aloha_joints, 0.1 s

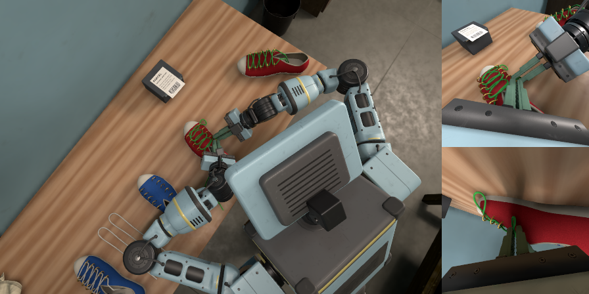R joints 117 39 -95 113 80 -24 156, 510 23 74, 23 83 -51, -92 2 -39, 6. L joints 118 42 -90 136 37 -67 51, 489 48 101, 65 -45 -61, -70 -67 -25, 3. Torso joints 315. Base. Camera 321 182 1175, 14 -13 -98, -64 -77 1
[2.068, 0.727, -1.564, 2.375, 0.653, -1.165, 0.896, 0.02, 2.050, 0.675, -1.665, 1.981, 1.394, -0.422, 2.727, 0.05, 0.315, 0.000, 0.000, 0.000]

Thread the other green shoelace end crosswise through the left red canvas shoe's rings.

[2.075, 0.721, -1.562, 2.376, 0.666, -1.181, 0.902, 0.00, 2.053, 0.686, -1.663, 1.990, 1.402, -0.424, 2.722, 0.14, 0.315, 0.000, 0.000, 0.000]
